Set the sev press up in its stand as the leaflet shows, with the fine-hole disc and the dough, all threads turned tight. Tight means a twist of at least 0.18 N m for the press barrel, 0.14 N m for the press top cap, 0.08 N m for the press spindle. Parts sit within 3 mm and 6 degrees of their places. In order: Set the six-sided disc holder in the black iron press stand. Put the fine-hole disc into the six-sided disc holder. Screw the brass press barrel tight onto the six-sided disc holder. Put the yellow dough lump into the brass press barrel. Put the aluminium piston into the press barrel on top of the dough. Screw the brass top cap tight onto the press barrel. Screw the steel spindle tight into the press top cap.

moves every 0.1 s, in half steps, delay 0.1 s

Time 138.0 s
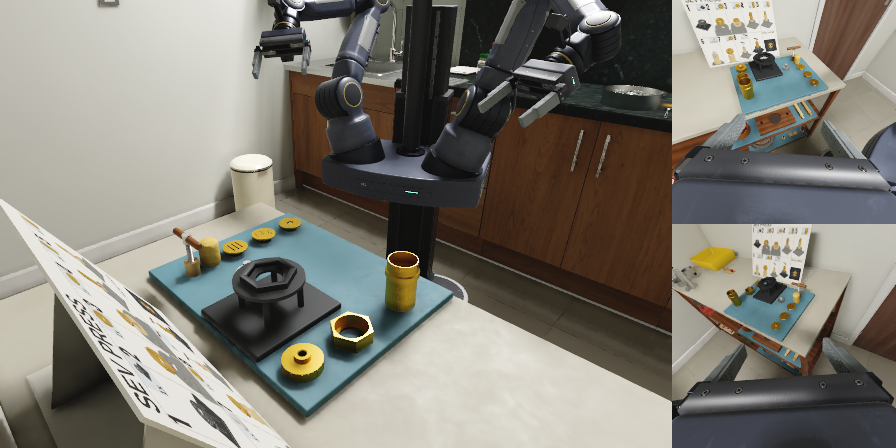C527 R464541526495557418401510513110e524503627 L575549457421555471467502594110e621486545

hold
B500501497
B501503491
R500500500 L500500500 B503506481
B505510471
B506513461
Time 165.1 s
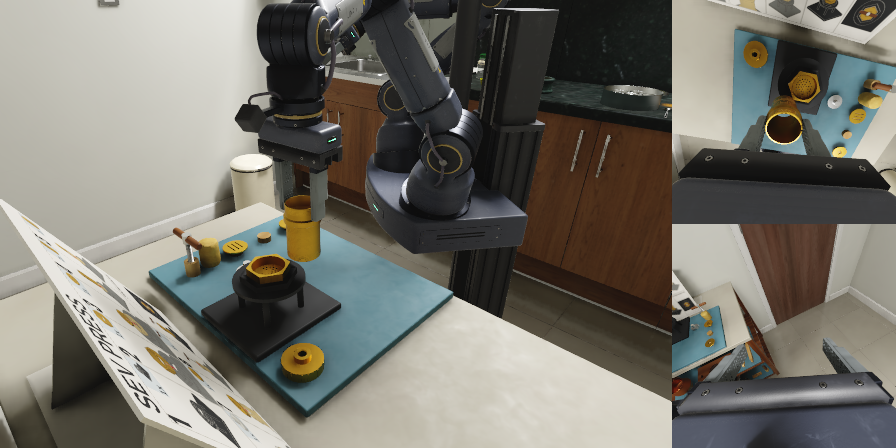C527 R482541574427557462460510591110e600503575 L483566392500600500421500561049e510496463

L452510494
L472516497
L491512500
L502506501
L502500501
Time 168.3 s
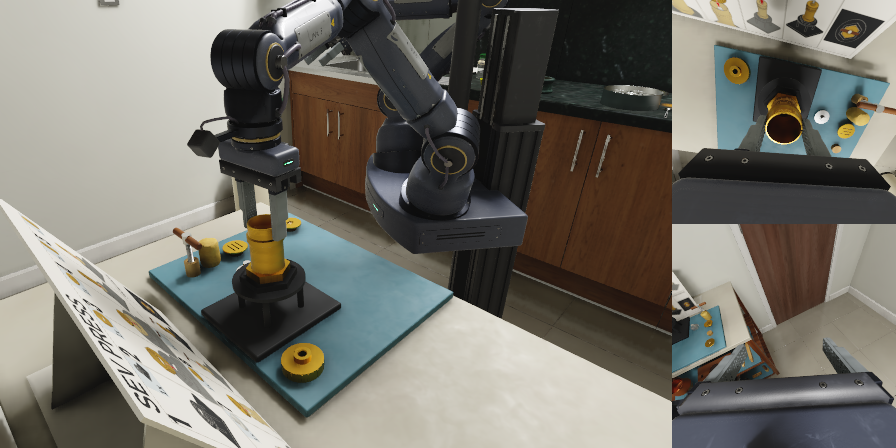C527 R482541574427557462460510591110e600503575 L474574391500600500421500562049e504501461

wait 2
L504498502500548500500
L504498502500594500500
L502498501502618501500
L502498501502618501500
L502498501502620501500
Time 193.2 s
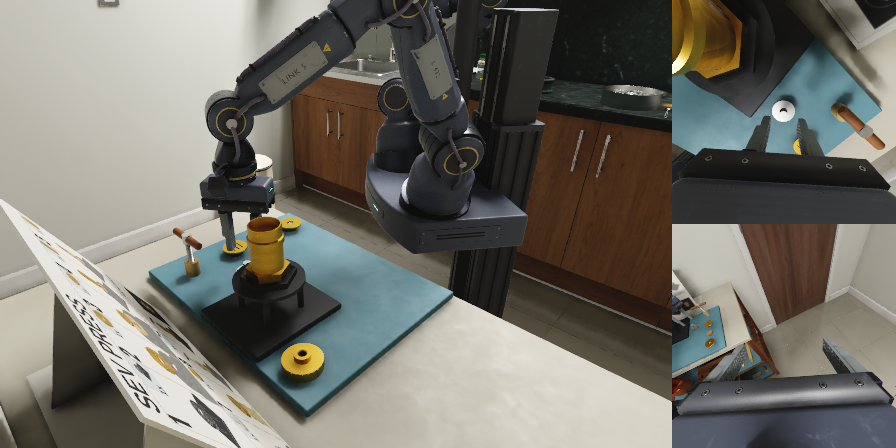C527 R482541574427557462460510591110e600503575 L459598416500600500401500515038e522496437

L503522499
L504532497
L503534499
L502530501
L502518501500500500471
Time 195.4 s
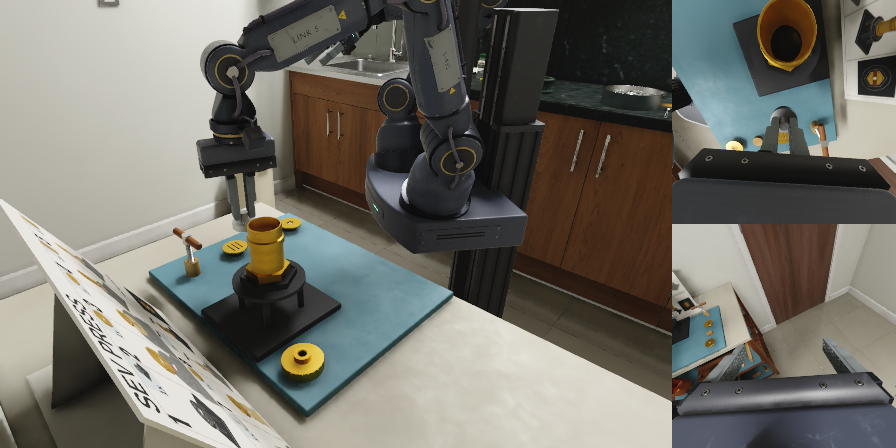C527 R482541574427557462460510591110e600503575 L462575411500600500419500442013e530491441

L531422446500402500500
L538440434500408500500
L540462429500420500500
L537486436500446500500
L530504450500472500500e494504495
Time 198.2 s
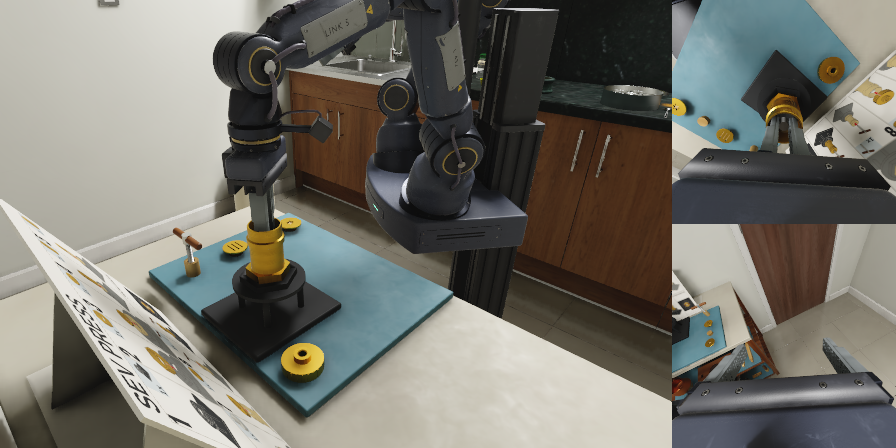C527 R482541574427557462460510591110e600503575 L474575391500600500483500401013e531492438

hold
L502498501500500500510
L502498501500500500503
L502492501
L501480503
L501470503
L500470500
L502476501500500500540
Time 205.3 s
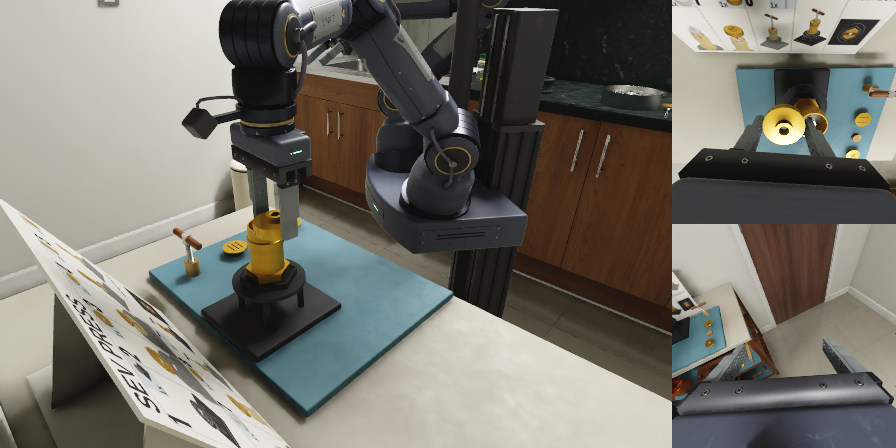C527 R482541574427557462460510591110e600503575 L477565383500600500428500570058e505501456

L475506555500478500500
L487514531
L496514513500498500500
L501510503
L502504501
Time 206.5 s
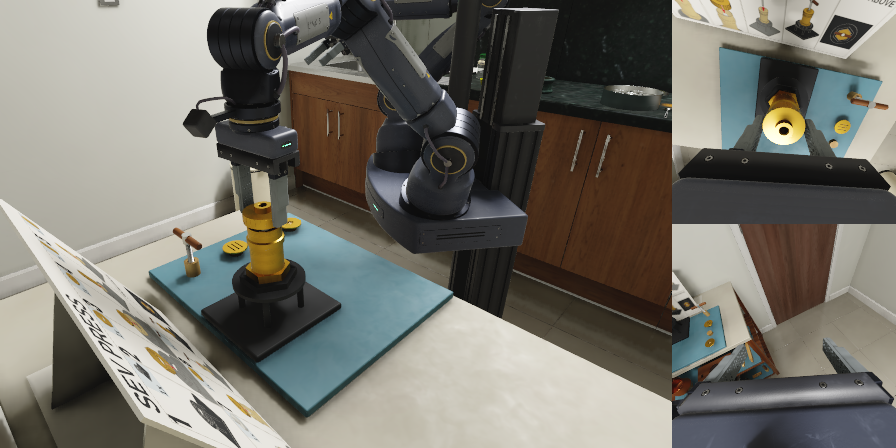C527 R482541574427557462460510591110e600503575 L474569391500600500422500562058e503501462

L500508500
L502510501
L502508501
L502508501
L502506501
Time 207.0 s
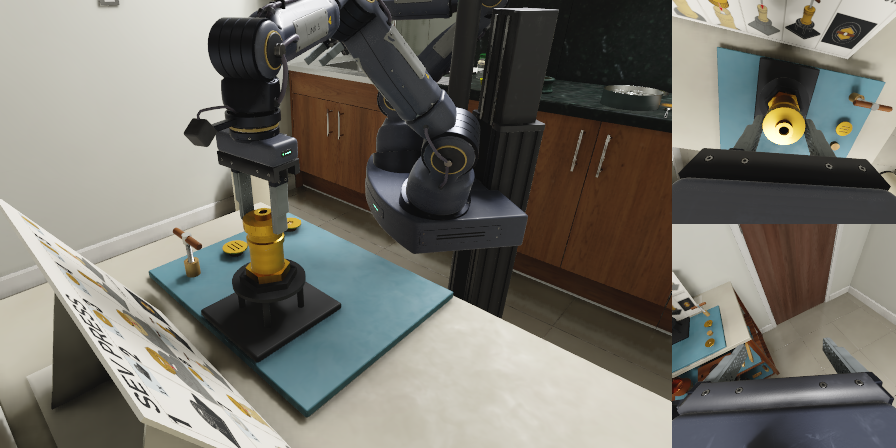C527 R482541574427557462460510591110e600503575 L473572390500600500422500562058e502502462

hold
L500498500
hold
hold
hold
hold
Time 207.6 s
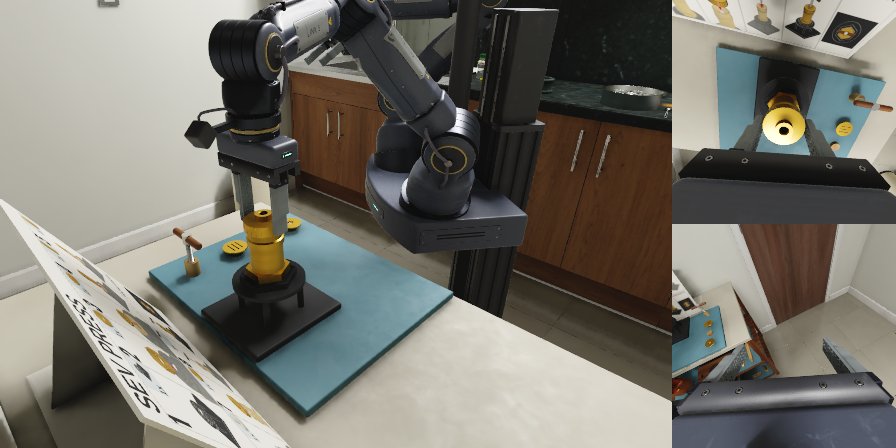C527 R482541574427557462460510591110e600503575 L473572391500600500422500562058e502502462

hold
L502498501500546500500
L502500501500592500500
L502500501500616500500
L502500501500616500500
L500500500500616500500
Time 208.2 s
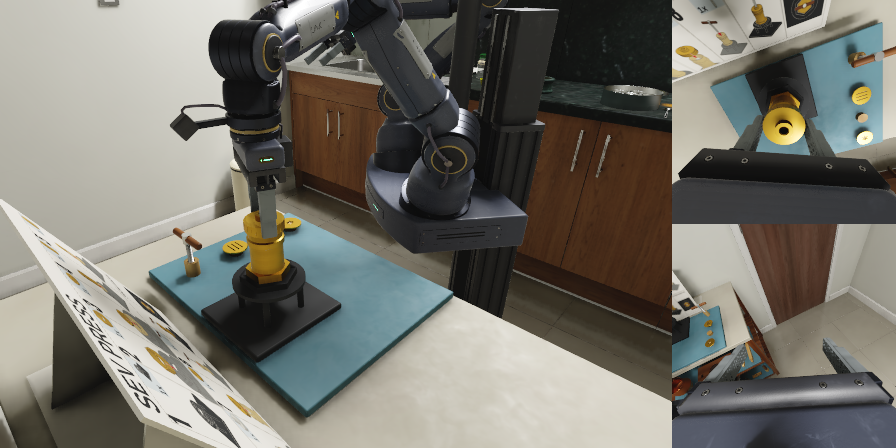C527 R482541574427557462460510591110e600503575 L473572391500600500482500598058e509497458

L500500500500618500500
L500500500500616500500
L500500500500618500500e532486476
L501500498500614500500
L501500498502616501500
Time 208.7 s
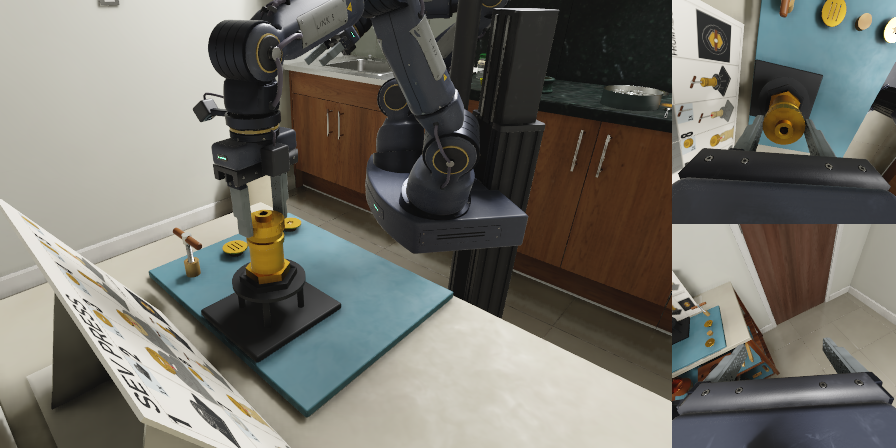C527 R482541574427557462460510591110e600503575 L474572391501600500575500566058e518493452

L501500498502618501500
L503500499500616500500
L502500501500618500500
L503500499500616500500e519498480
L501500498500614500500
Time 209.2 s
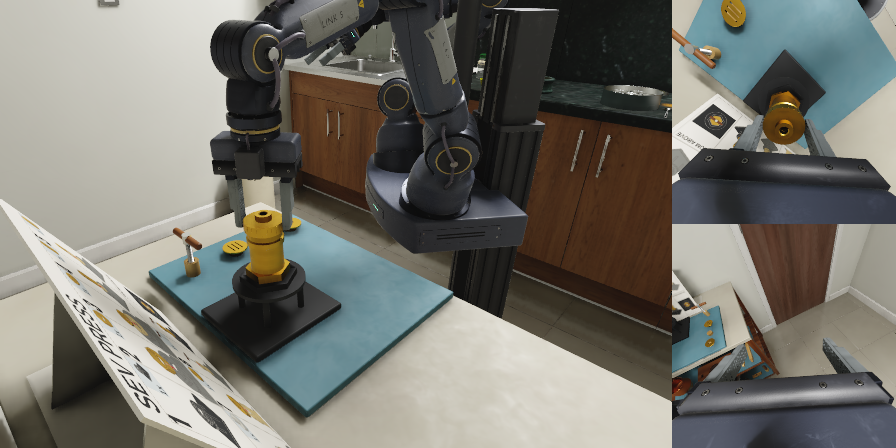C527 R482541574427557462460510591110e600503575 L474572391500600500595500468058e526491445

L501500498500614500500
L501500498500618500500
L501500498500618500500
L501500498500616500500
L501500498500616500500
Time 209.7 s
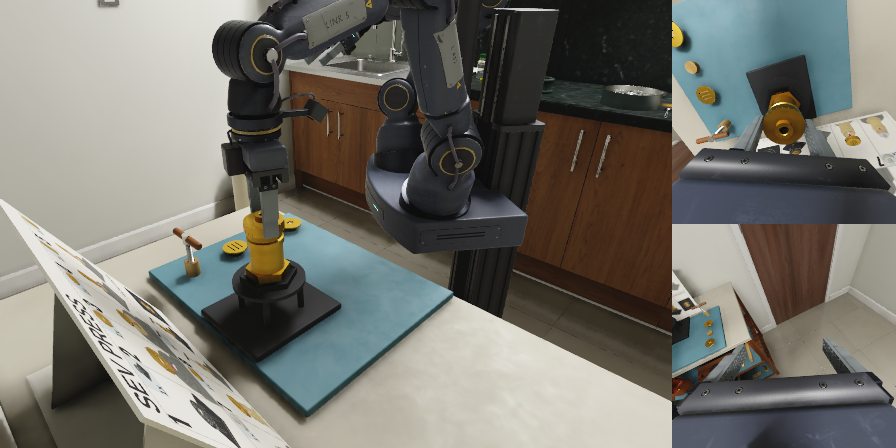C527 R482541574427557462460510591110e600503575 L474572391500600500523500403058e530491440

L501500498498618499500
L501500498498618499500
L501498498498618499500
L501498498500614500500
L501498498500618500500e504502493
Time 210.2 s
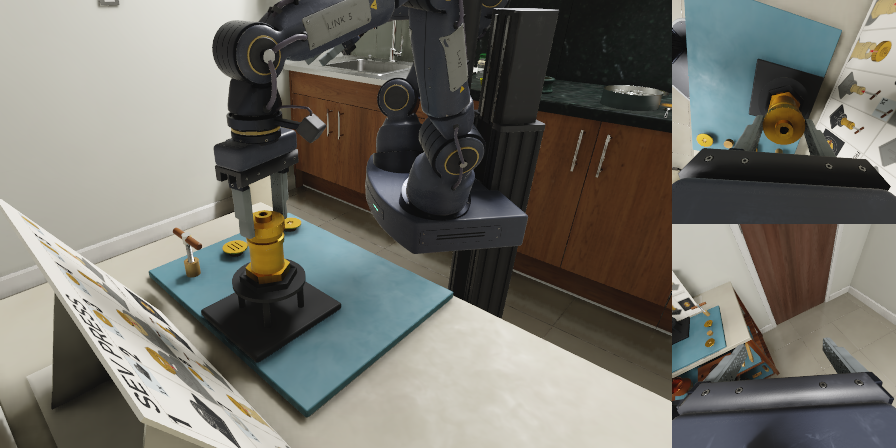C527 R482541574427557462460510591110e600503575 L474572391500600500427500431058e534492436

L500498500500616500500
L500498500498616499500
L500498500500616500500
L501498498500616500500
L500498500500610500500
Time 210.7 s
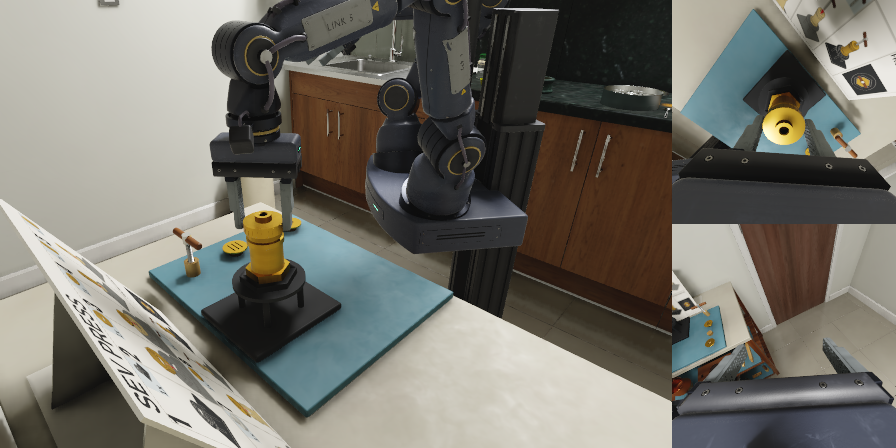C527 R482541574427557462460510591110e600503575 L474572390500600501404500527058e535492434

L500498500498586499500
L500500500498554499512
L501500498500526500500
L501500498500512500500
hold
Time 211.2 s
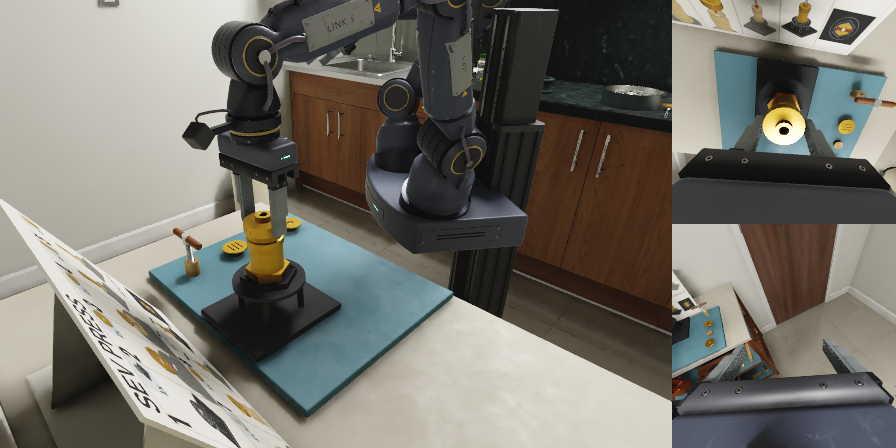C527 R482541574427557462460510591110e600503575 L473572390500600501426500567063e536493432

hold
hold
hold
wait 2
L502498501500454500500
L502498501500408500500
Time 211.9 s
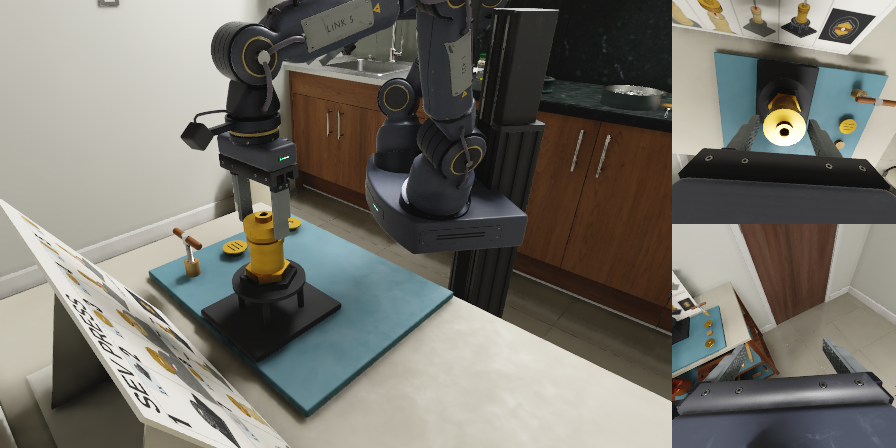C527 R482541574427557462460510591110e600503575 L473572390500600500419500559070e536493432

L501498503500384500500
L501498503500384500500
L502498501498384499500
L502500501498382499500
L502500501500382500500e487496516
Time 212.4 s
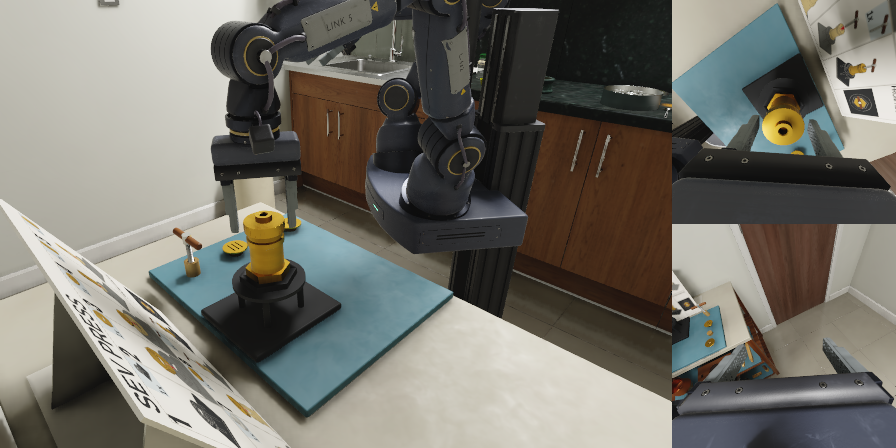C527 R482541574427557462460510591110e600503575 L474572390500600500408501461070e534492435

L502498501499384502500
L501498503499382502500
L501498503500384500500
L502498501500384500500
L502498501500382500500
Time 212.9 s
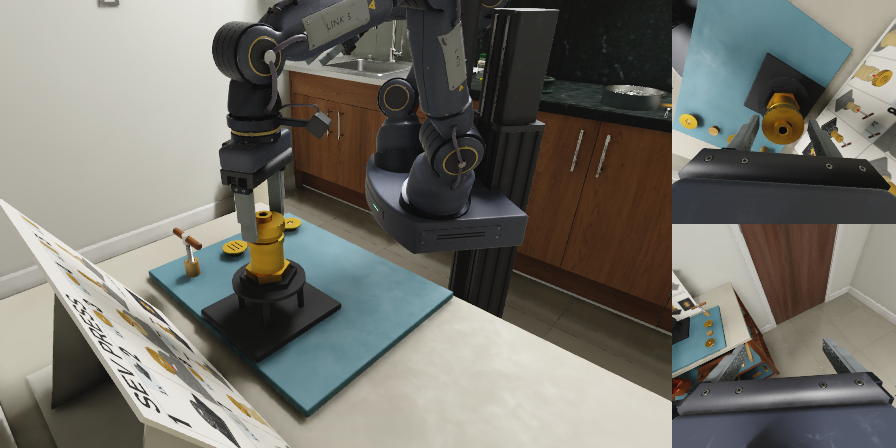C527 R482541574427557462460510591110e600503575 L474572390500600500488500401070e531491439

L501500503500384500500
L501500503500380500500e480500521
L501498503500382500500
L502498501500386500500
L500498500500384500500
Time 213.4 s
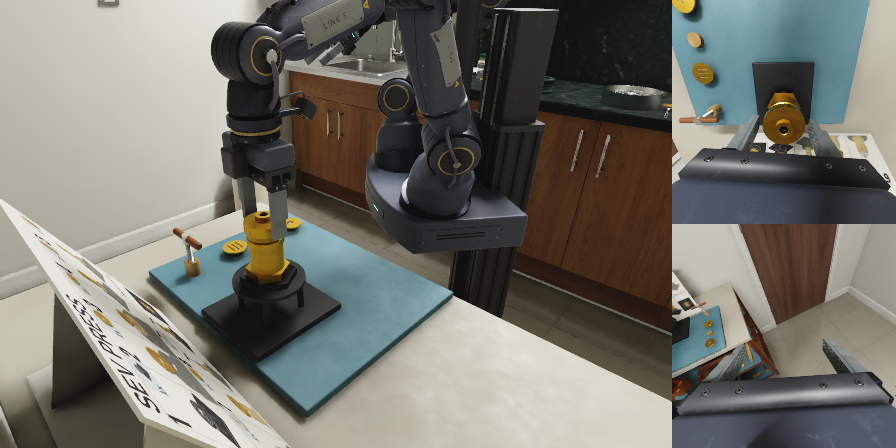C527 R482541574427557462460510591110e600503575 L474572391500600500578500438070e527491443

L500500500500382500500
L501500503500380500500
L502498501500384500500e473504527
L501498503500382500500
L500498500499384502500
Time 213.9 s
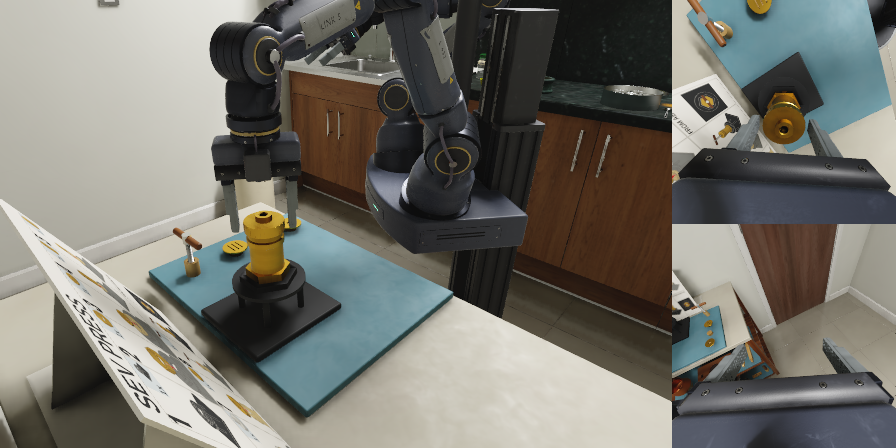C527 R482541574427557462460510591110e600503575 L473572391500600500593500537070e521492449

L500500500499384502500
L500500500500384500500
L500498500500382500500
L502498501500382500500e461518529
L502498501500384500500
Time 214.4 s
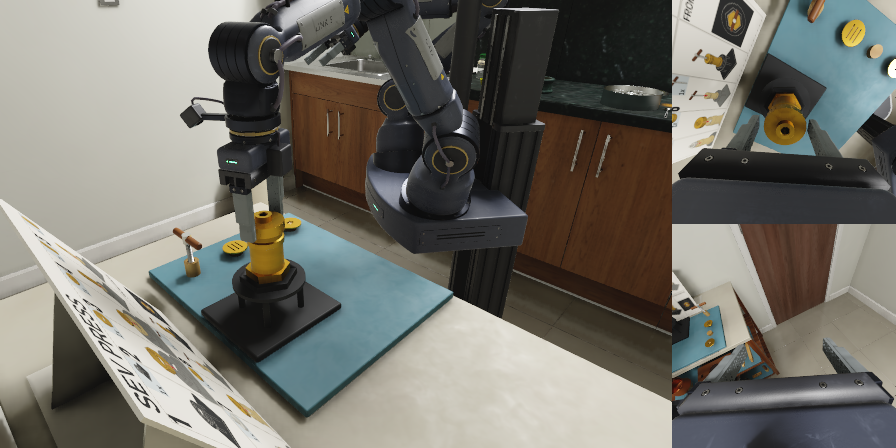C527 R482541574427557462460510591110e600503575 L473572390500600500515500599070e513495456

L502500501500384500500
L502500501500382500500
L502500501500388500500
L502498501500416500500
L502498501500450500476
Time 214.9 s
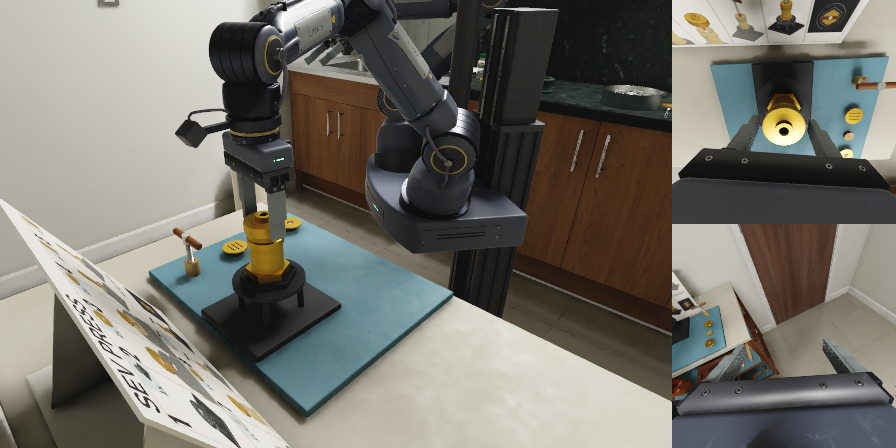C527 R482541574427557462460510591110e600503575 L473572390500600500429500570070e504501461

L502498501500474500500
L502500501500488500500
L503498499500496500500
hold
hold
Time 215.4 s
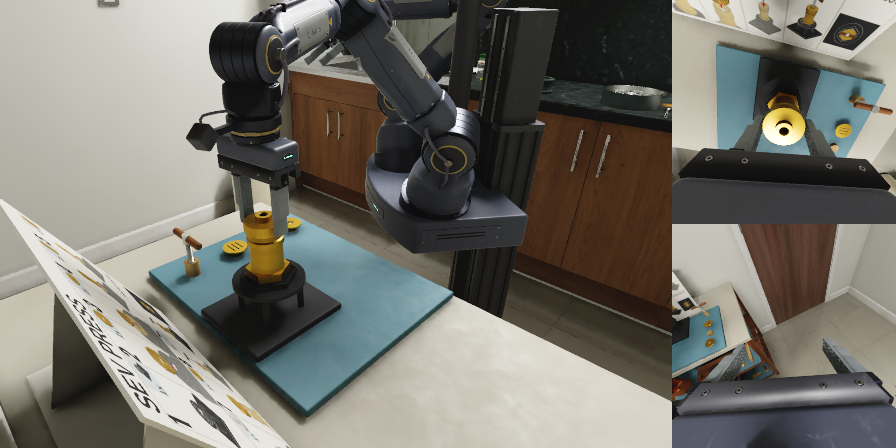C527 R482541574427557462460510591110e600503575 L473572390500600500420500560057e503502462

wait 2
L500498500500548500500
L500498500500596500500
L502498501500618500500
L502498501500618500500e535478479
L502498501500618500500
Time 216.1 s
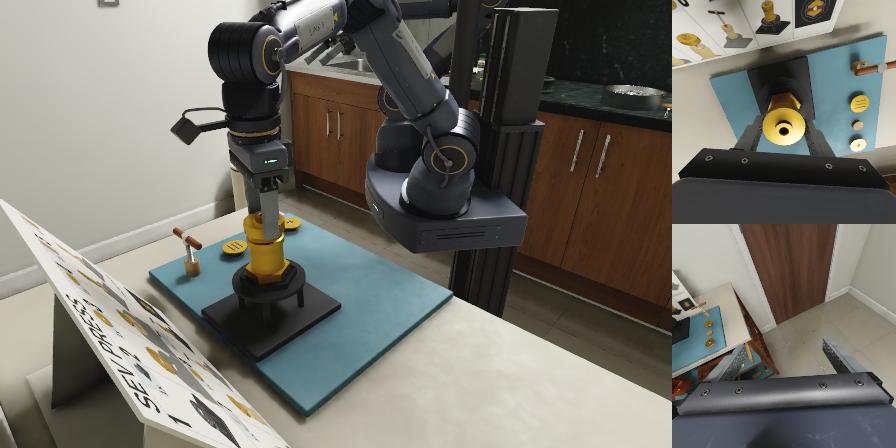C527 R482541574427557462460510591110e600503575 L473572391500600500472500596057e510497458

L502498501500618500500
L502498501500622500500
L503498499502620501500
L501498498502620501500
L501498498502620501500
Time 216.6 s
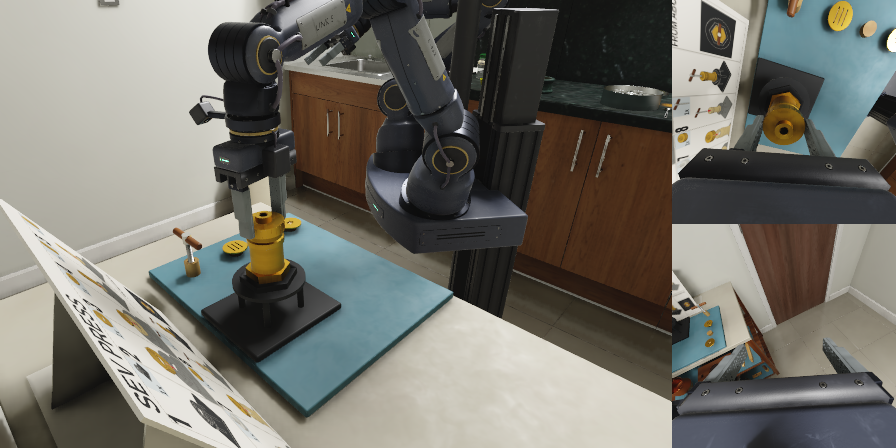C527 R482541574427557462460510591110e600503575 L473572391500600500570500571057e519493451

L502498501499620502500e527492478
L502500501499620502500
L500498500500618500500
L501498498500618500500
L501498498500620500500
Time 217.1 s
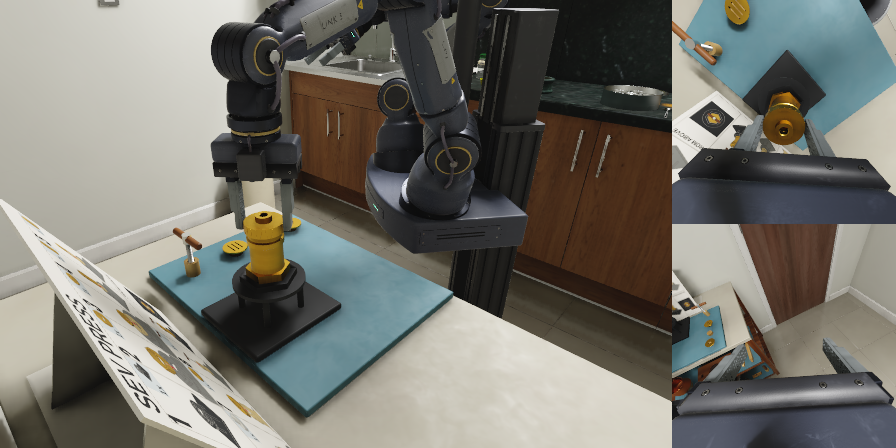C527 R482541574427557462460510591110e600503575 L474573391500600500596500472057e526491445

L501498498500620500500
L501498498500622500500
L501498498500622500500
L501498498500620500500
L501498498500622500500
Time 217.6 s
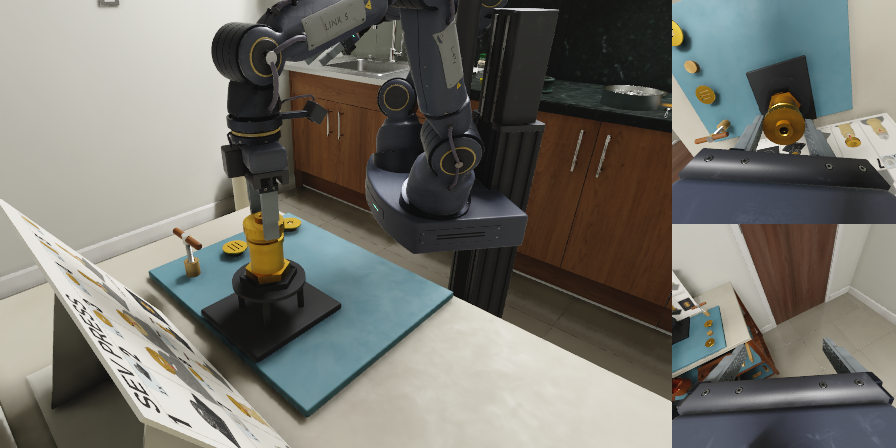C527 R482541574427557462460510591110e600503575 L474573391500600501522500403057e531491439

L500498500500620500500
L500498500499620502500e508500493
L500498500499622502500
L500498500498620499500
L500498500500622500500
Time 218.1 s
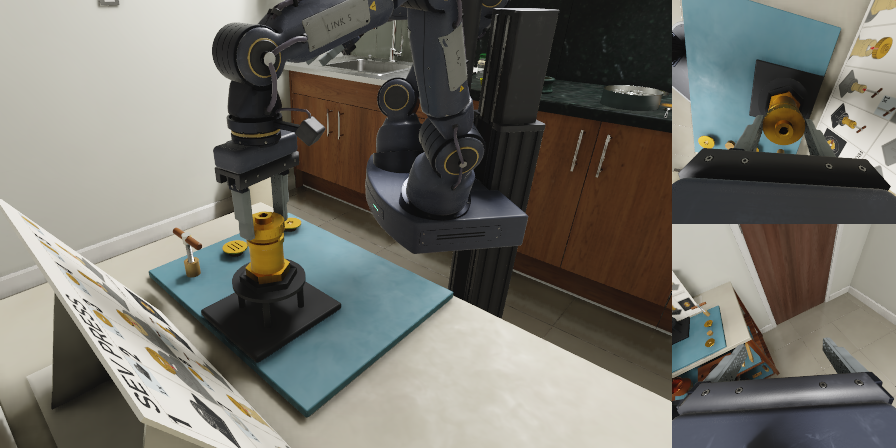C527 R482541574427557462460510591110e600503575 L474573390500600500426500433057e533492436

L500498500500620500500
L500498500500620500500
L500498500500618500500
L500498500500596500500
L500498500500570500500
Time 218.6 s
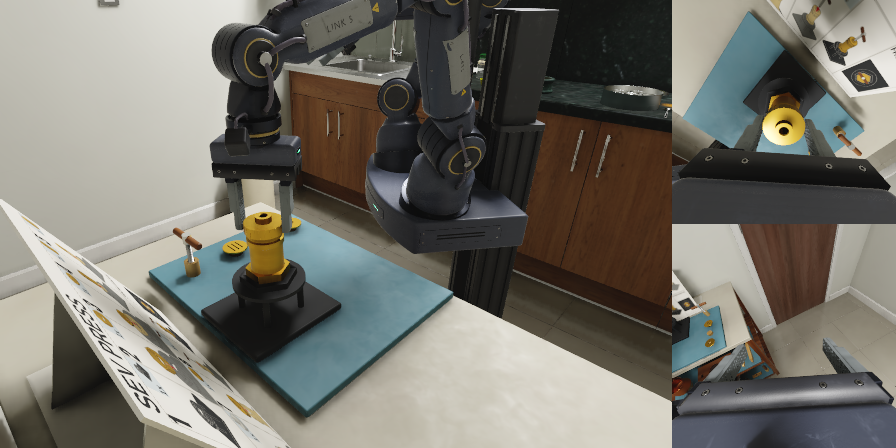C527 R482541574427557462460510591110e600503575 L473573390500600500405500531057e535493433

L500498500500552500500
L500498500500538500500
L500498500498522499500
hold
hold
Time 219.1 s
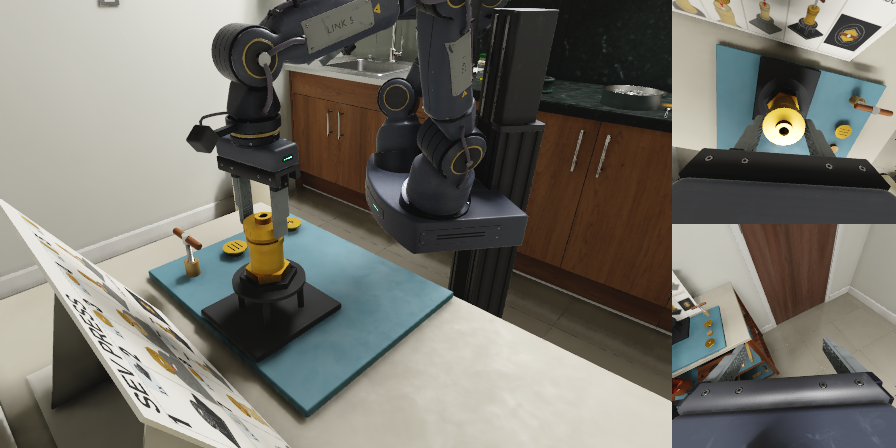C527 R482541574427557462460510591110e600503575 L473573390500600500420500560057e536493432

L502498501498504499512
hold
hold
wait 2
L500498500
L500498500500502500500
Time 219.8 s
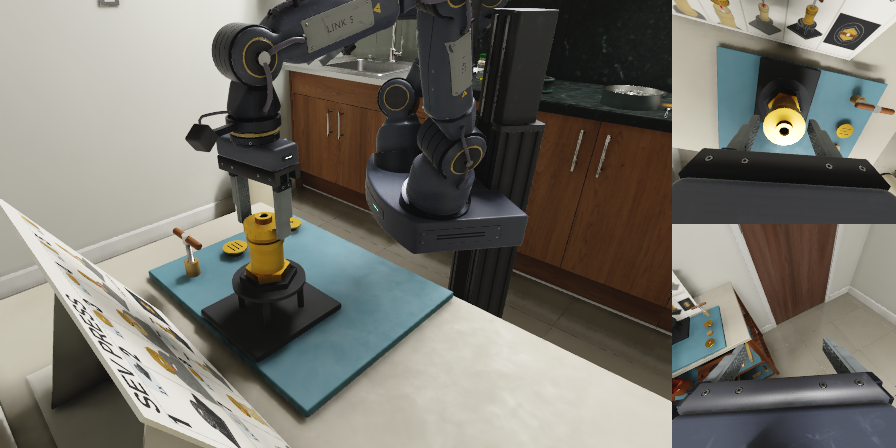C527 R482541574427557462460510591110e600503575 L473573390500600500421500561069e536493432

hold
hold
L501482503
L501466503
L495450506
L486450511500500500539
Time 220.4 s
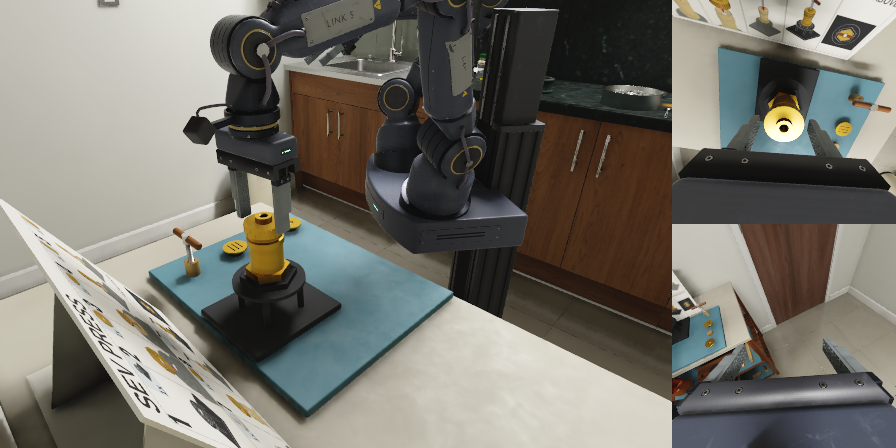C527 R482541574427557462460510591110e600503575 L473568390500600500421500562069e537492433

L464458527500502500500
L440476544500504500500
L416502561500506500500
L404522571500508500500
L401538571500508500500
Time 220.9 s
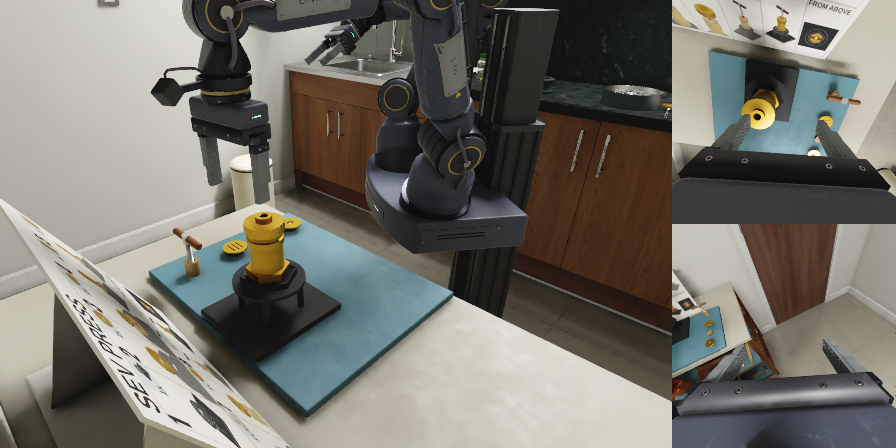C527 R482541574427557462460510591110e600503575 L459563400500600500423500564108e527495434

L402548570499508502500e421532519
L415554562499508502500e427534521
L429556552500506500500e437534518
L450556537502504501500
L465552525
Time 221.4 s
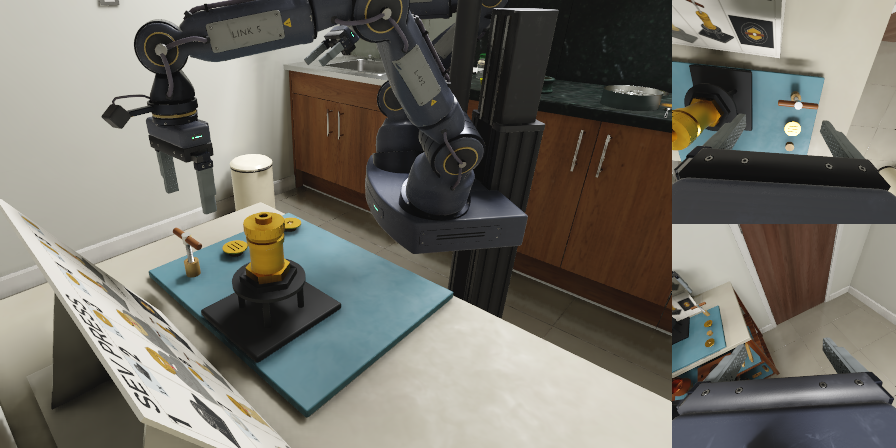C527 R482541574427557462460510591110e600503575 L437576416501600500428501569108e509504438

L485540512
L496524504499500502500
L502512501
hold
hold
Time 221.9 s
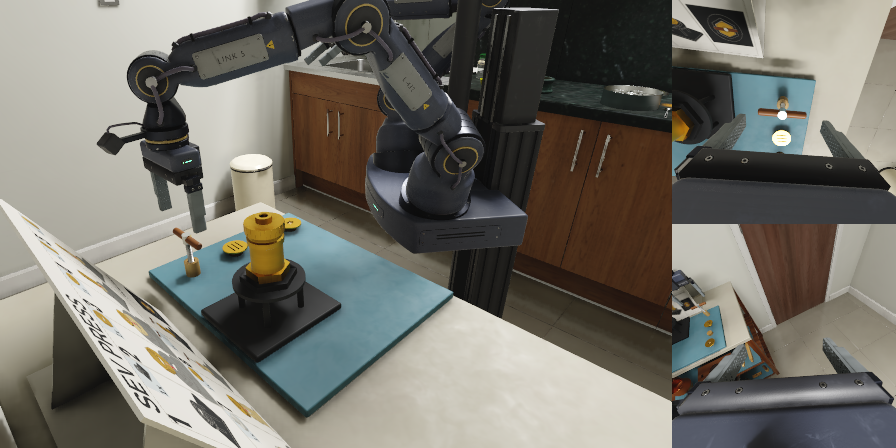C527 R482541574427557462460510591110e600503575 L433584418500600500428500570108e506506438

L503498499
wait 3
L503512499
L504526500
L505540498
L504544500
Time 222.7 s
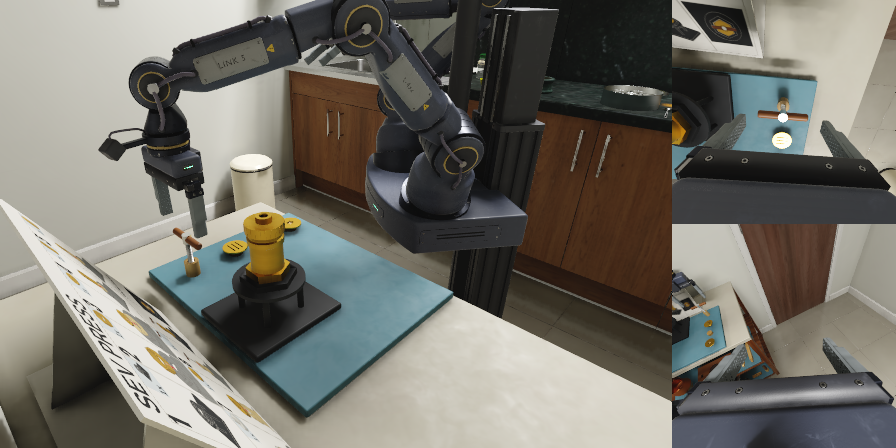C527 R482541574427557462460510591110e600503575 L434588418500600500428500570108e506507438

L503534499
L502522501500502500463
L502510501
L502506501
hold
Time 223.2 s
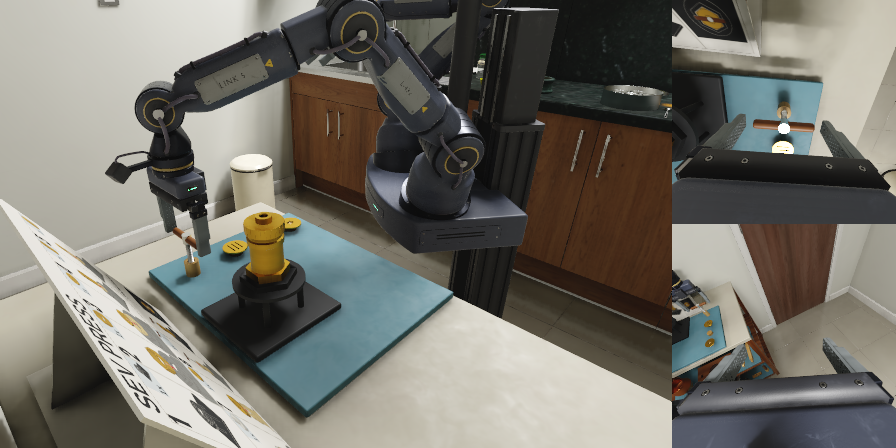C527 R482541574427557462460510591110e600503575 L434595418500600500429500570098e505508437

hold
hold
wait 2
L502482501
L502466501
L503448499
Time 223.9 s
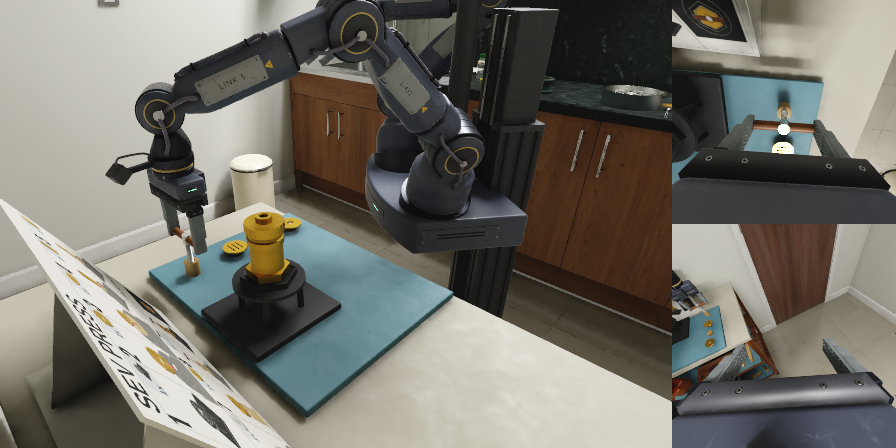C527 R482541574427557462460510591110e600503575 L434593418500600500429500570083e505507437

L505440498500496500500
L519424489500478500500
L536412478500456500500
L553408466500430500500
L565408459500408500500
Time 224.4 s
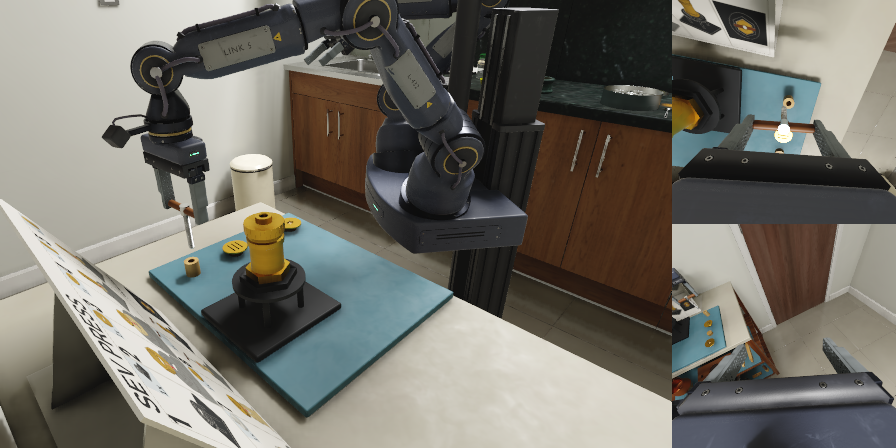C527 R482541574427557462460510591110e600503575 L438575414500600500416500554083e513501438

L573414454500398500500
L577418449500396500500e551468510
L578424447500396500500
L578430447500400500500
L579440446501410498500
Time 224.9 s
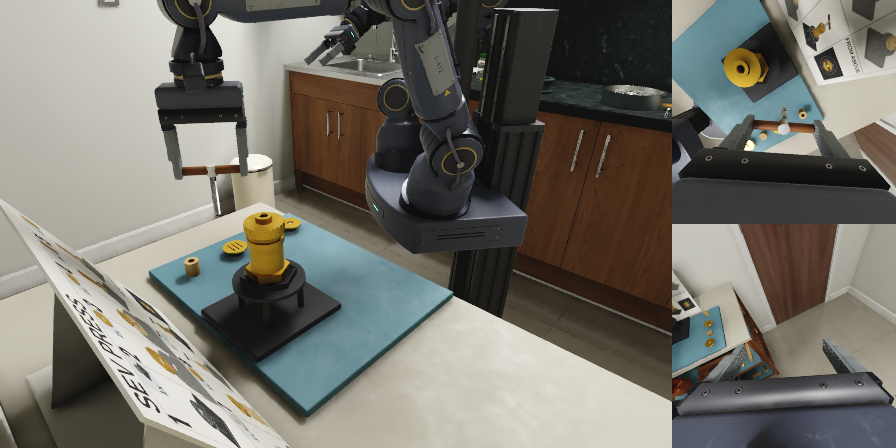C527 R482541574427557462460510591110e600503575 L457554402499600500406499467083e527493440

L574454450501426498500
L564476458500450500500
L549496469498474499500
L530510481
L513514493
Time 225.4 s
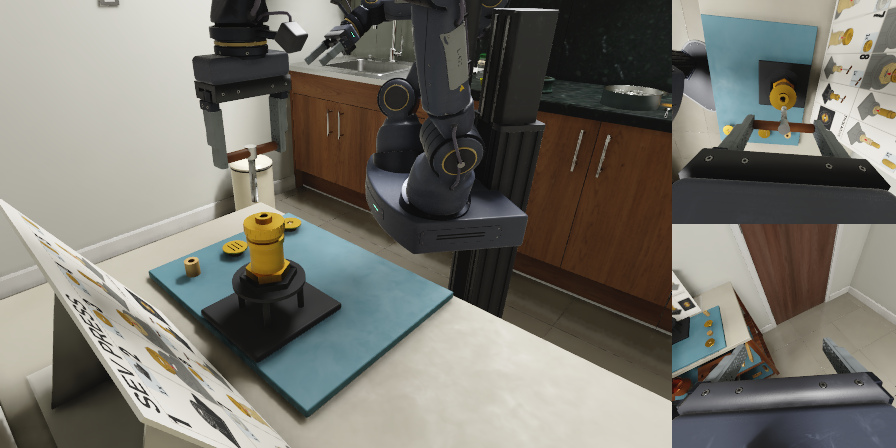C527 R482541574427557462460510591110e600503575 L473547391500600500432500427083e535490439

L502512501500500500500
hold
L499500502
hold
hold
hold
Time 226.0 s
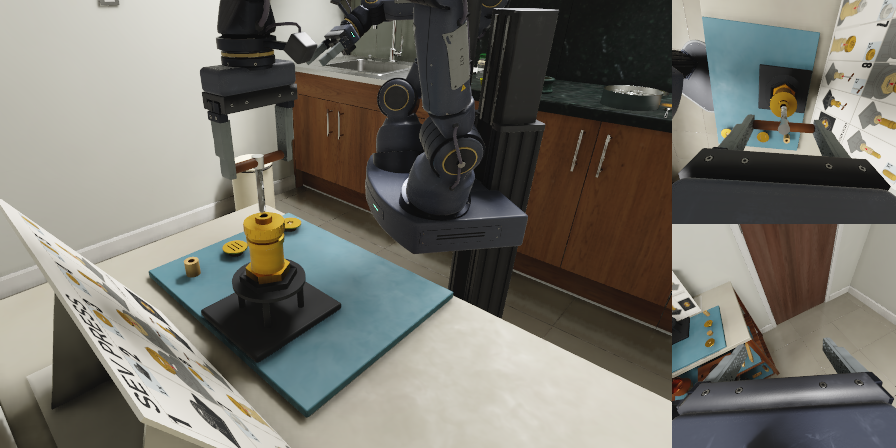C527 R482541574427557462460510591110e600503575 L474550390500600500432500427083e535490439

hold
L501500503
L503504504
L503508504
L501510503
L500510500
L500510500
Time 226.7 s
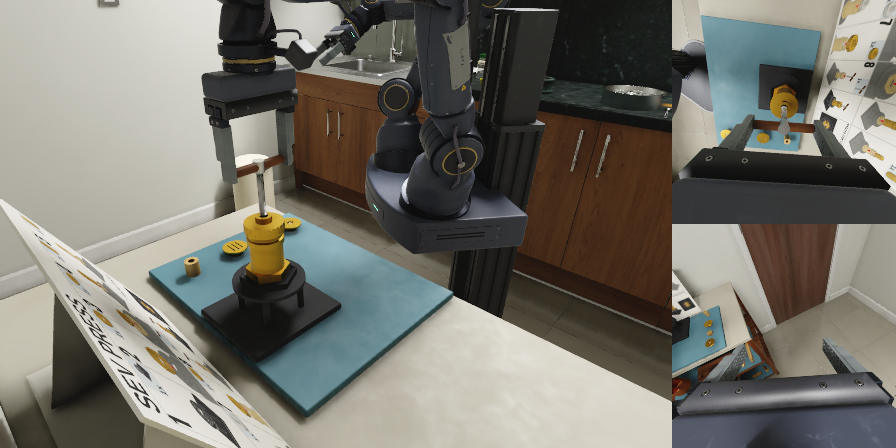C527 R482541574427557462460510591110e600503575 L474552391500600500432500427083e535490439

L502510501
L501510503
L502510501
L502508501
hold
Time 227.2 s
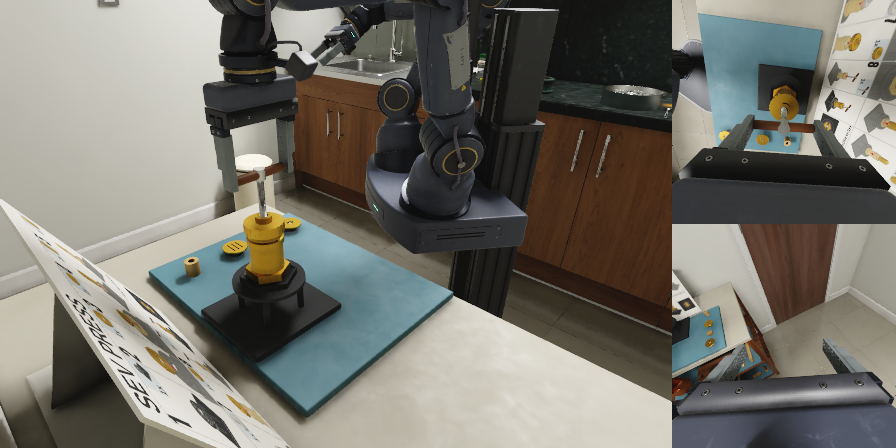C527 R482541574427557462460510591110e600503575 L474554391500600500432500427083e535490438

L499498502
hold
hold
hold
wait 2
L502500501500544500500
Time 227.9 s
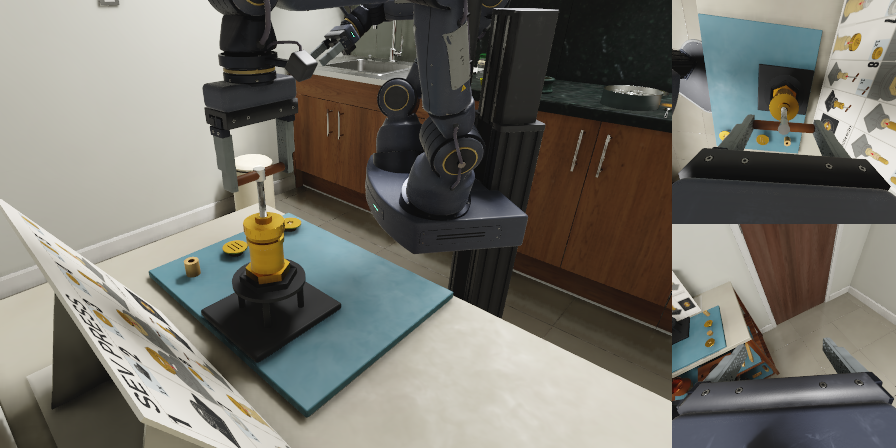C527 R482541574427557462460510591110e600503575 L474554391500600500432500427083e535490438

L502500501500590500500
L502500501500612500500
L499500502500614500500
L501500503500616500500
L501500503500606500527
